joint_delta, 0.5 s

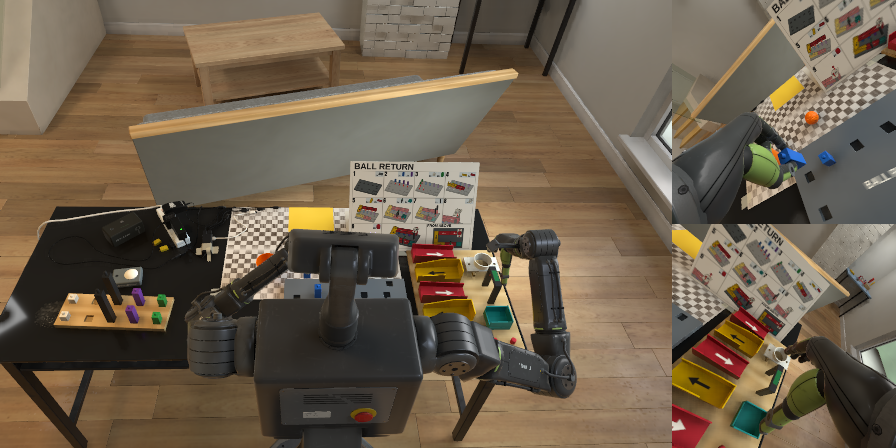R joints 1 56 29 112 61 -91 3, 403 -473 222, -2 0 -100, 100 1 -2, 96, tips 15 -12 123, 21 106 124, 4 106 125, -13 107 122, -28 104 102. L joints 41 16 -49 119 14 -108 54, 450 49 164, 0 0 -100, -100 0 0, 7, tips 17 -31 124, 15 -60 126, 7 -45 63, -10 -43 55, -22 -42 51. Torso joints 383. Base. Camera -448 56 1247, 70 -6 -71, -4 -100 5

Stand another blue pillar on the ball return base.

R501500500503500498502500t500500500i500500500m500500500r500500500l500500500 L566401307329480586662493t500486496i503515495m500500500r500500500l500500500 B500500500
